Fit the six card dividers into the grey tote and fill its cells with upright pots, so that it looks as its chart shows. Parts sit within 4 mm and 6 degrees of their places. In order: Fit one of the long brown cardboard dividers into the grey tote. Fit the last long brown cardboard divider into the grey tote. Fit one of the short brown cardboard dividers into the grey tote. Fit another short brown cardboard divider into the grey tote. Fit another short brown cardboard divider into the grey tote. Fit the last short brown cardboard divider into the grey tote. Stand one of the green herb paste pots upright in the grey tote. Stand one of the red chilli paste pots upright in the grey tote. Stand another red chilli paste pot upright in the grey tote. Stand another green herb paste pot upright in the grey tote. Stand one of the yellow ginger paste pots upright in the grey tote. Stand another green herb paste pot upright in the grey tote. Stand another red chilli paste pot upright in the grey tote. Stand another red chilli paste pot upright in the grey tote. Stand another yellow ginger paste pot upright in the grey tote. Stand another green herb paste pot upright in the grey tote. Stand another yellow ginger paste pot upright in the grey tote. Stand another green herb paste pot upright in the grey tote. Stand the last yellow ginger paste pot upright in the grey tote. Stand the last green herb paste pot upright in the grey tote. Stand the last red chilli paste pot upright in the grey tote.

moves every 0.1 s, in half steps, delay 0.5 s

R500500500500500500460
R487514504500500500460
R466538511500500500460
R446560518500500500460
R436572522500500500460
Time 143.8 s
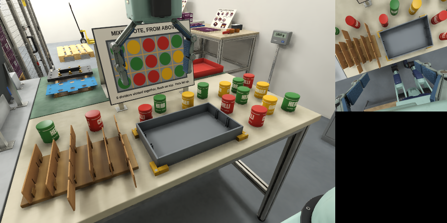C532 R492539352500600500593500537138e543437286

R432574521500498500460
R432576521500498502460
R434578520502500502460
R434578520502500502468
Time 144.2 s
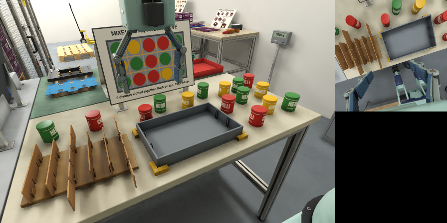C532 R487544353500600500593500536111e540438289

R436574520
R447566518
R466546513
R483520505
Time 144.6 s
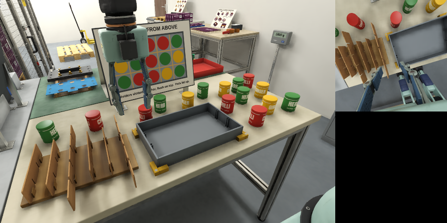C532 R473561358500600499593500537053e527445302

hold
hold
R502506500
R504532503
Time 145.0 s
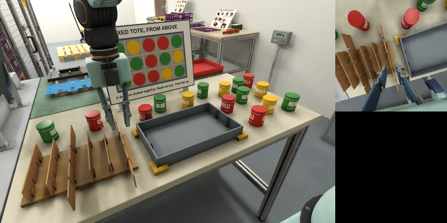C532 R461576362501600499593500537028e515455312

R505560505502502500500
R503566505
R500556500500500500500
R500538500
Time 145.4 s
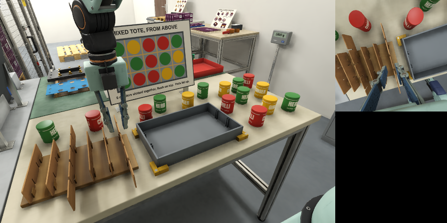C532 R459577362500600500593500537028e513457313

R500524502
R500510500
hold
R500500500
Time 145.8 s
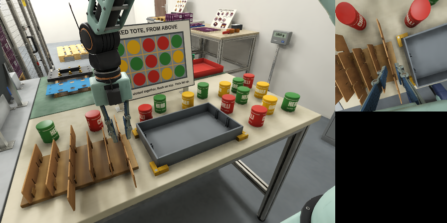C532 R460589363500600501593500537028e510461316

R500500500500500500472
hold
hold
hold
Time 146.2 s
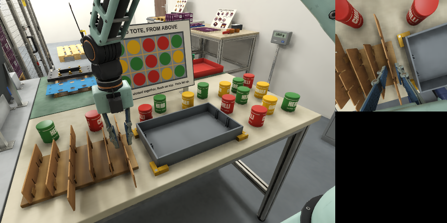C532 R460594363500600500593500537028e508464318

hold
hold
R500496500
R500480500
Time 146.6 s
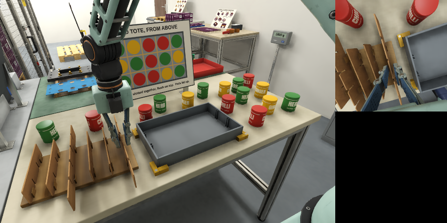C532 R460594363500600500593500537013e508464318

R500458500
R500428500
R502410500500498500500
R514426502500486498500
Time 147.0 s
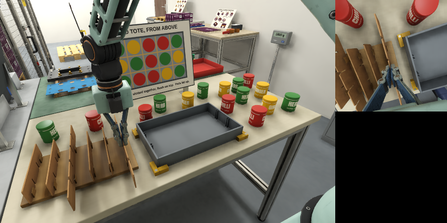C532 R460594363500600500593500537002e508464318

R526456504500472498500
R535478508498464500500
R541486509498464500500
R545492509500464500500
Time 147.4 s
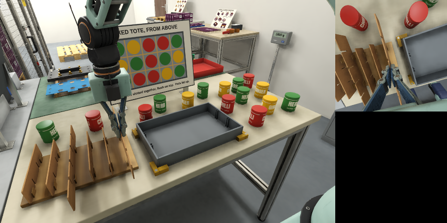C532 R460582363499600501593500537002e511460315

R545496509500464500500
R547498512500464498500
R545498511500464498500
R545498509500466500500
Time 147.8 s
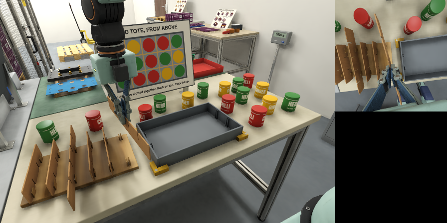C532 R466573364500600501583500556002e518454312

R545500509500464500500
R545502511500464500500
R545502509498464498500
R545500509500466498500
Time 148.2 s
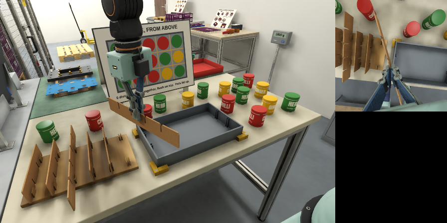C532 R476572366500600501565499576002e525451313

R545502509500466500500
R545504511500464500500
R547504512500464500500
R547502510500464500500
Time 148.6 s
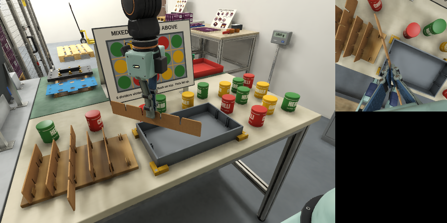C532 R486572368500600501542499591002e531449314

R545502509500466500500
R545504509500464498500
R545506511500464498500
R545506511500464500500
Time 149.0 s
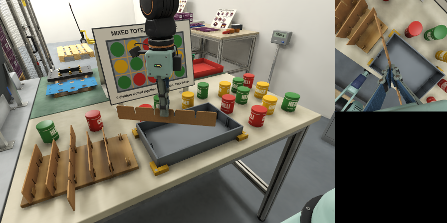C532 R496573370500600501517499599002e536448314

R545504509500464500500
R545504509500464500500
R541504509500468500500
R527504506500480500500
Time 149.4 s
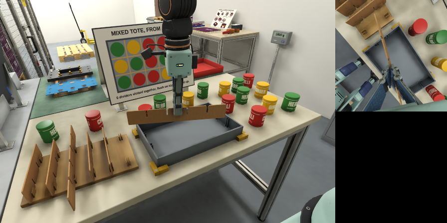C532 R506573372500600501490499599002e542447314

hold
hold
hold
R500526502500500498500
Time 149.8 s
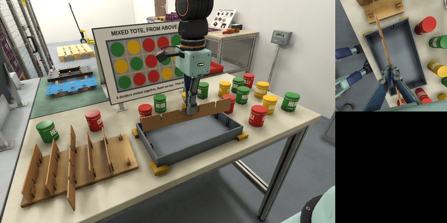C532 R516574375500600501464499593002e548447315

R499552504
R500556502
R500544500
R500534500
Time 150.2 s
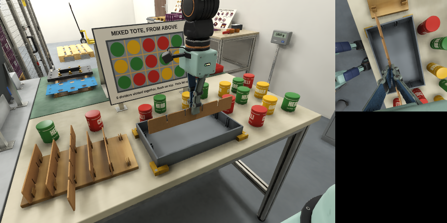C532 R518575375500600501458499591002e549447315

R500530502
R500526500
R500524500
R500522500
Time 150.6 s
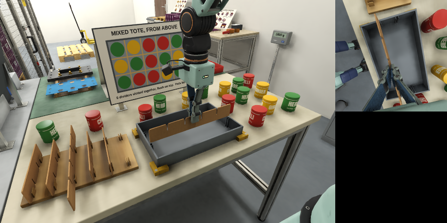C532 R518584375501600500458500591002e548451321

R500520500
R500518500
R500516500500500500522
R500510500
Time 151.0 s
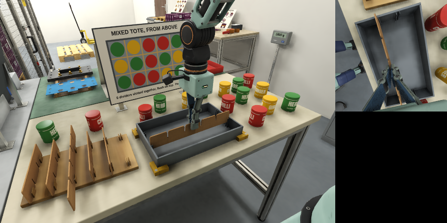C532 R518591376501600501458500591002e547454325

hold
hold
hold
hold
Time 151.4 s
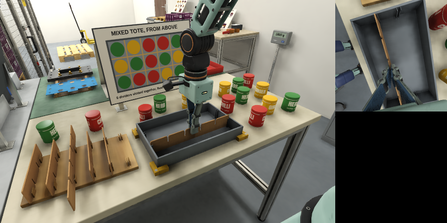C532 R518595375501600501458500591002e546456328

hold
hold
R500480500
R500456500
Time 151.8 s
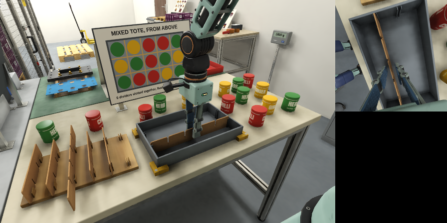C532 R518596376501600501458500591028e546456329

R500434500
R496428497500502500500
R475442492498514500500
R450462486498528500500
R432478481500536500500
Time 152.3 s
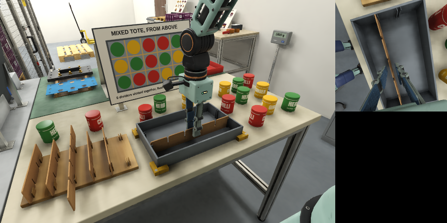C532 R518593376501600501458499591028e546456328

R431488479500536500500
R427494478500536502500
R428498480500536502500
R428498480500536500500
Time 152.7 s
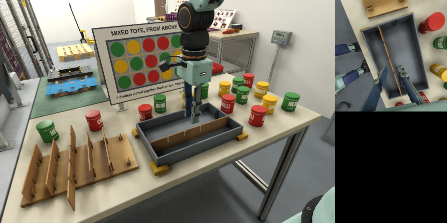C532 R514580374500600501465499594028e547449319

R429498478500536500500
R427500478500536502500
R427502478500536502500
R427502478500536500500
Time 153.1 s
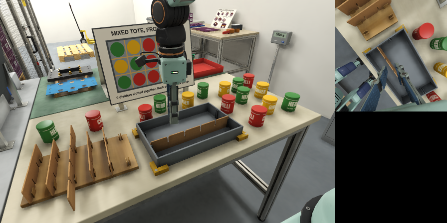C532 R499577370500600501492499600028e540449316

R428502480500536500500
R426502480500536502500
R426504480500536502500
R427504478500536502500
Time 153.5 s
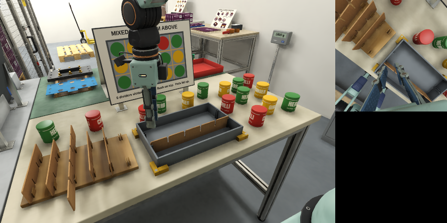C532 R483577365500600501519499598028e531451316

R429504478500536500500
R429504478500536500500
R428504480502534502500
R428504480502536502500
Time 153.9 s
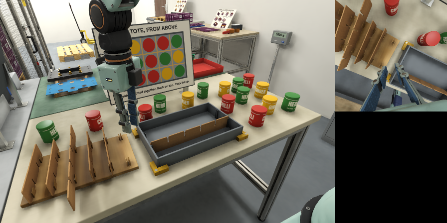C532 R467577361500600500545500589028e521454315

R426504480500536500500
R428504480500536500500
R430506481500534502500
R431506479500534502500
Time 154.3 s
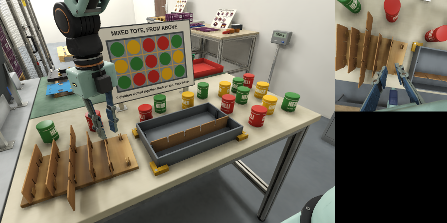C532 R451578357501600500567499574028e511458313

R436506482500532502500
R461502490502518500500
hold
hold
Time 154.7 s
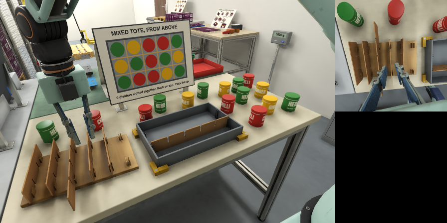C532 R435579352501600501585499553028e501465311

R502500500500500502500
hold
R500504500
R502528498
